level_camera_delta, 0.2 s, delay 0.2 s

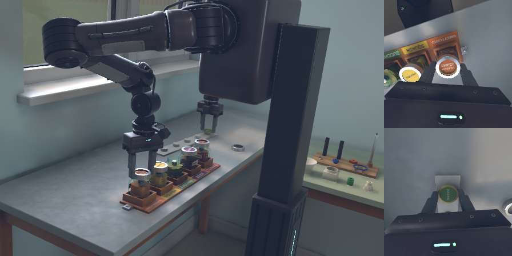R 126 566 1863, 0 100 0, 87 0 -49, 47. L -101 504 1164, 0 100 -1, -77 0 -64, 55. Base. Camera 1421, 3 29 96, 100 -9 0

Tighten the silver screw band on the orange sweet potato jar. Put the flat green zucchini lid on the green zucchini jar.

R490461458500500500496 L501501500500602500486 B500500500
